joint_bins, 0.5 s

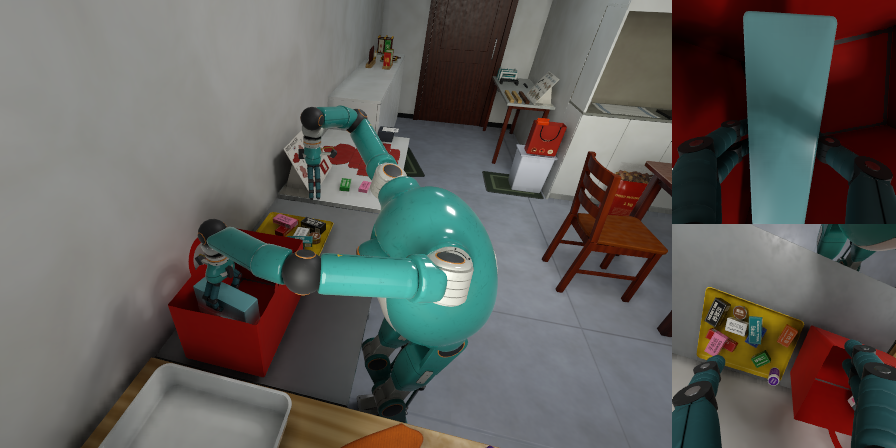R joints 110 106 -61 128 124 -103 -37, 298 -321 392, 0 0 -100, 0 100 0, 126, tips 0 -75 146, 12 74 147, -12 74 147. L joints 111 25 -89 53 -75 83 -79, 589 9 211, 0 0 -100, -61 -79 0, 52, tips 0 34 145, 12 -35 147, -12 -35 146. Torso joints 457. Base. Camera 410 779 986, -15 -81 -57, -99 16 3

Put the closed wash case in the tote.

128 128 128 128 128 128 128 255 128 128 128 128 128 128 128 128 128 97 117 116 121 114 98 170 75 128 128 128 128 128 128 128 128 128 128 128 128 128
